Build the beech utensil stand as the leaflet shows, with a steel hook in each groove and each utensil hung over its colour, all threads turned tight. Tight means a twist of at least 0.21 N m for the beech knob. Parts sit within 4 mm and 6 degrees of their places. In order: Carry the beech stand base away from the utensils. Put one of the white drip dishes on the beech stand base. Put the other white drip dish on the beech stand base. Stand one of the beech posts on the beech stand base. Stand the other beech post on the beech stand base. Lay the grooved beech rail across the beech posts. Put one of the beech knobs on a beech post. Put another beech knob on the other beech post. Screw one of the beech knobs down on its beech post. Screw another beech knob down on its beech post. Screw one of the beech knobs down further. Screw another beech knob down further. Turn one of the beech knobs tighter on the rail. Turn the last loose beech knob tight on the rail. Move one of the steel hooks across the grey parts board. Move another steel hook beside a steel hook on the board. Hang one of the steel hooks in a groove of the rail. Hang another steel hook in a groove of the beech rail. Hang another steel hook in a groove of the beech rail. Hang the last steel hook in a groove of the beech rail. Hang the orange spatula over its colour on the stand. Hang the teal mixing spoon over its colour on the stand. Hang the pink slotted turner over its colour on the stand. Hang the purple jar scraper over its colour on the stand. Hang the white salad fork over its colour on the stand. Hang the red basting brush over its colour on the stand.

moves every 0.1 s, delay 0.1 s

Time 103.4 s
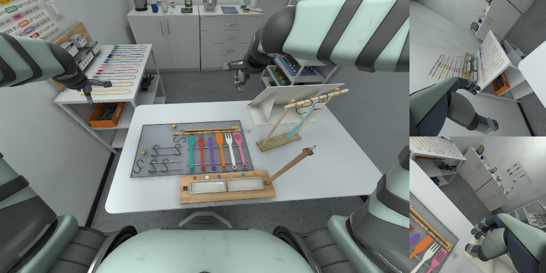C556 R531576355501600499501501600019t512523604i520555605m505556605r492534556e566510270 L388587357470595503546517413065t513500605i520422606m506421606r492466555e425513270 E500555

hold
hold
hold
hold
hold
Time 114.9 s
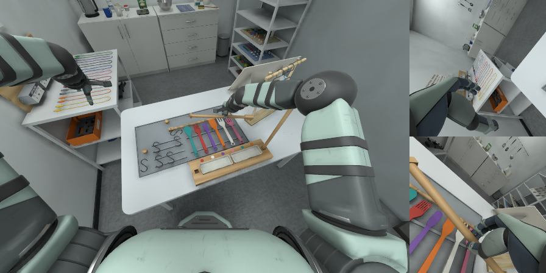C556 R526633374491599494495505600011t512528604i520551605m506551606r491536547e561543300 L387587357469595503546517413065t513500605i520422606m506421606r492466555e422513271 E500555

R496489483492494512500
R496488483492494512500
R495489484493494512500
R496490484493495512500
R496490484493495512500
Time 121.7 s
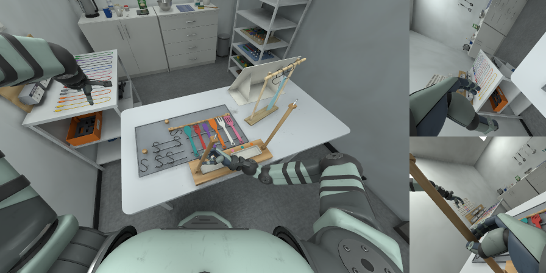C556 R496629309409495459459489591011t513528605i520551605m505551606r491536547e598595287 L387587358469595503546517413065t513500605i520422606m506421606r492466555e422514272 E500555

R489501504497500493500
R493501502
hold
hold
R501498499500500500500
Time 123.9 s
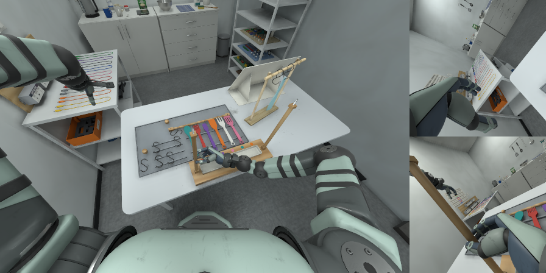C556 R491634312409502459459498591013t515526605i520552605m506552606r491536547e595594290 L390589357470595503545517412055t513494605i520427606m505427606r492466555e423514272 E500555

R506499501i500501500 L533527497499502496500t500489500i500511500m500512500
R512499505t500497500i500503500m500503500 L538530497499503495500t500495500i500505500m500506500
R521500510500500499500t499493500i500507500m500507500r500499502e511495493 L539531497499503495500t500497500i500505500m500505500
R526502514501500497500t499490499i500510500m500510499r500499504e513493492 L539531497499503495500t500501500m500501500
R524508519504499492500r500499504 L539531496499503495500t500496499i499505499m500504499
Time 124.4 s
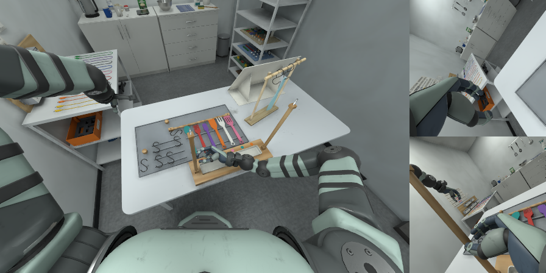C556 R497634315409504459459499591023t514522605i520557605m506557606r491535548e599592287 L409605356478598502542511410032t513483605i520438606m505439606r492466555e427517278 E500555

R518515522505498486500t499496500i500504501r500499505 L539531496500503494500t500499500i500502500m500501500
R513518523506498483500i500501500r500499504 L538532497500503494500t500498500i500502500m500502500
R510519522507499482500r501499504 L537532497499503495500i500499500m500499500
R509519522507499482500 L538532497499503495500
R509518522507498482500 L539532497499503495500
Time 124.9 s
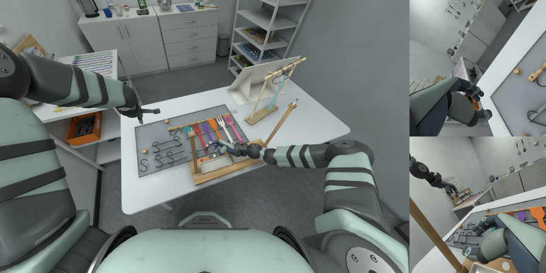C556 R506643327415531459457501590034t513516605i520563605m506563605r492534554e597583291 L430622355488599501538506408028t513481604i520441605m505441605r492466555e434523287 E500555

R510518522506498483500r500500501 L538531497499503494500
R510516522507499483500 L538531497499503494500
R511513523507500482500 L535529497500503495500
R513510524507500482500 L531525497500502496500
R515506525507500483500 L521517498500501497500
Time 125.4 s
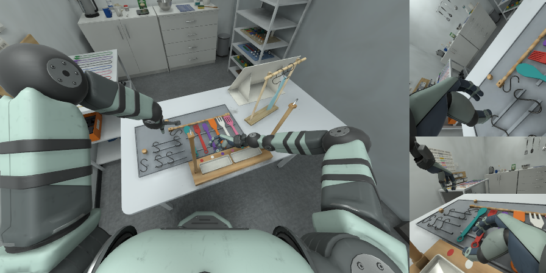C556 R512653339430561463456505590034t513516605i520563605m506563605r492534556e590575296 L450638353497600500533501406028t513481605i520440605m505440605r492466555e442533296 E500555

R516503526508500482500 L513511498500501498500
R518499527508501482500 L505504498500501499500
R520495528508501483500 L501501498
R522492529508502484500
R523488530508502483500
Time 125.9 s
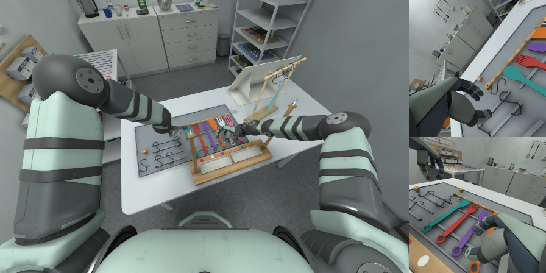C556 R523654355453584473459506591034t513516605i520563605m506563605r492534556e583565299 L455642353500600500532500405028t513481605i520440605m505440605r492466555e443535297 E500555

R525486531508502483500
R525485532509502483500
R525486531509502484500
R525486531509502483500
R524487530508502484500
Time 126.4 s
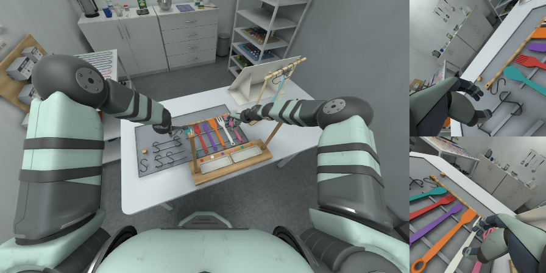C556 R537647372480597489465503593034t513516605i520563605m506563605r492534556e575557301 L455642353500600500532500405028t513481605i520440605m505440605r492466555e443535297 E500555

R521487527507502485500
R516490520506502489500
R510493512504501493500
R505497505 L500499499
R501499501501500499500
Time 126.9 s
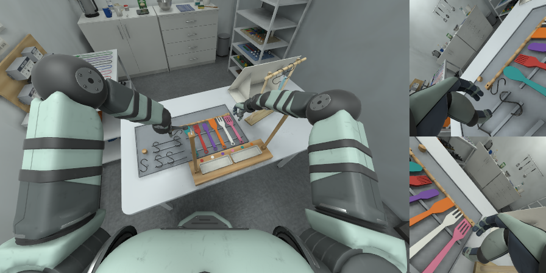C556 R547642384500600499468501595034t513516605i520563605m506563605r492534556e570555303 L455642353500600500532500405028t513481605i520440605m505440605r492466555e443535297 E500555

hold
R499499498
hold
hold
L499500499
R499500498 L498500499
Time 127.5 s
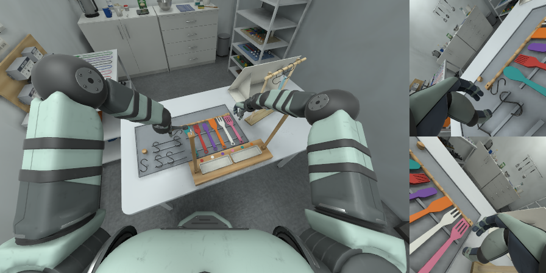C556 R547642384500600500468500595034t513516605i520563605m506563605r492534556e569555303 L455642353500600500532500405028t513481605i520440605m505440605r492466555e443535297 E500555

hold
hold
hold
B503501500
B511504500
B523507500
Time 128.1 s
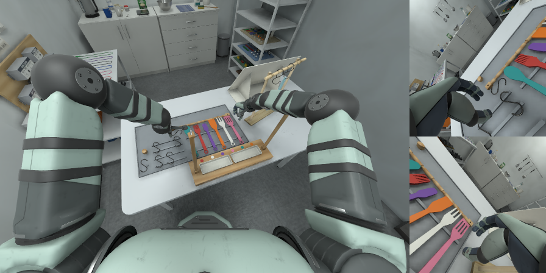C556 R546642385500600500468500595034t513516605i520563605m506563605r492534556e569556304 L455642353500600500532500405028t513481605i520440605m505440605r492466555e442535299 E500555

B534511500
B541513500
B542514499
B540512499
B533510500
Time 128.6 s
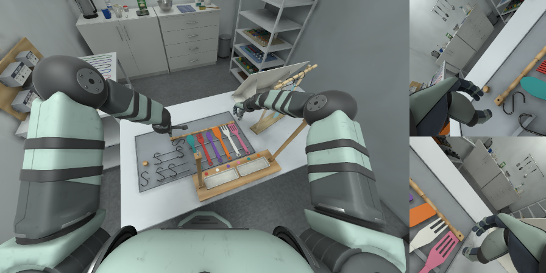C556 R547643384500600499468501595034t513516605i520563605m506563605r492534556e570555301 L455643352500600499532499405028t513481605i520440605m505440605r492466555e444535296 E500555

B523507500
B510504500
hold
hold
hold
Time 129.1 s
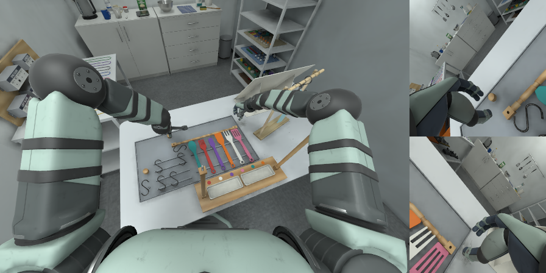C556 R547642384500600500468500595034t513516605i520563605m506563605r492534556e570555302 L455642352500600500532500405028t513481605i520440605m505440605r492466555e443535297 E500555

hold
hold
hold
hold
hold
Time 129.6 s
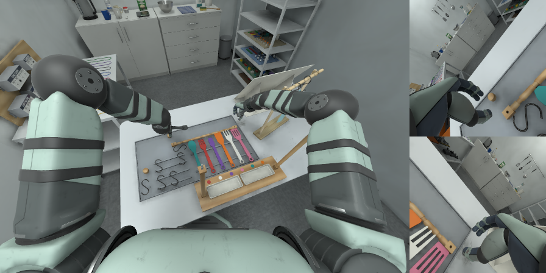C556 R547643384500600499468501595034t513516605i520563605m506563605r492534556e569555302 L455643352500600500532500405028t513481605i520440605m505440605r492466555e443535297 E500555

hold
R500499499
R499502499 L500502499
R499508498 L499508499
R499516498 L499516499
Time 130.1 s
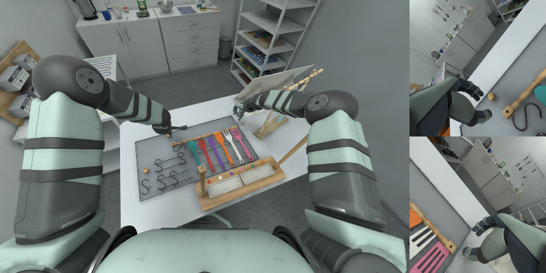C556 R546644384500600500468500595034t513516605i520563605m506563605r492534556e569556303 L455644353500600500532500405028t513481605i520440605m505440605r492466555e443536298 E500555

R499526497 L499527498
R499531497 L499531498
R500525498 L499526498
R500515498 L500515498
L500506498
